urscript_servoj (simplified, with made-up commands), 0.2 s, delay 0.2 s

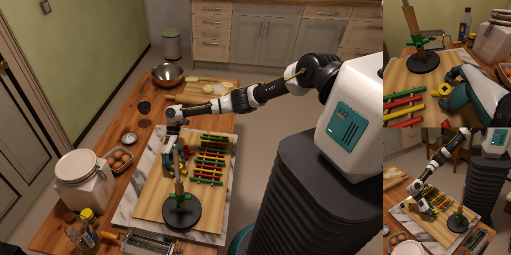R joints 14 41 60 90 -76 -41, 402 -403 823, -22 53 -82, 92 39 0, 51, tips 15 14 124, 24 79 125, 7 80 125, -10 40 66, -22 39 60. Torso joints 432. Base. Camera 573 282 1712, -24 -69 -69, -93 36 -3
servoj([0.2529, 0.7236, 1.0458, 1.5695, -1.3340, -0.7086])
rq_move(121)
set_thumb([0.015, 0.014, 0.124])
set_index([0.024, 0.079, 0.125])
set_middle([0.007, 0.080, 0.125])
set_ring([-0.010, 0.040, 0.066])
set_little([-0.022, 0.039, 0.060])
set_torso([0.432])
set_base([0.000, 0.000, 0.0000])

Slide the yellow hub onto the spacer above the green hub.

servoj([0.2706, 0.7077, 1.0071, 1.5549, -1.3352, -0.7354])
rq_move(126)
set_thumb([0.015, 0.016, 0.125])
set_index([0.024, 0.077, 0.125])
set_middle([0.007, 0.077, 0.125])
set_ring([-0.010, 0.041, 0.066])
set_little([-0.021, 0.039, 0.059])
set_base([0.000, 0.000, 0.0001])
